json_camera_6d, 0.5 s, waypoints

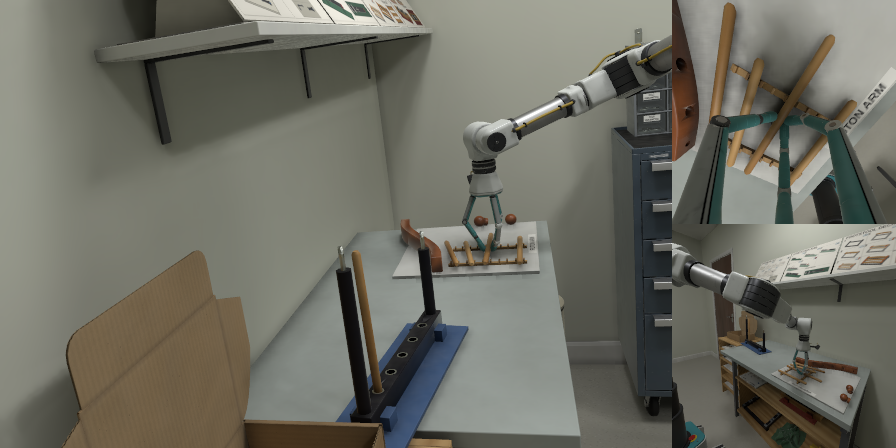R 409 60 1651, 15 96 25, 95 -7 -30, 7, tips 0 -18 200, 4 4 199, -5 4 199. Base. Camera 560, -14 -96 -25
{"arm": {"position": [0.409, 0.060, 1.651], "rotation": [0.269, -0.285, 0.920, 0.952, -0.066, -0.299], "gripper": 0.007, "thumb": [0.000, -0.018, 0.200], "index": [0.004, 0.004, 0.199], "middle": [-0.005, 0.004, 0.199]}, "base": [0.000, 0.000, 0.000]}

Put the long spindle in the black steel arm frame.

{"arm": {"position": [0.393, 0.031, 1.617], "rotation": [0.204, -0.320, 0.925, 0.977, 0.002, -0.215], "gripper": 0.000, "thumb": [0.000, -0.007, 0.196], "index": [-0.009, -0.006, 0.193], "middle": [0.006, -0.004, 0.193]}, "base": [0.000, 0.000, 0.000]}
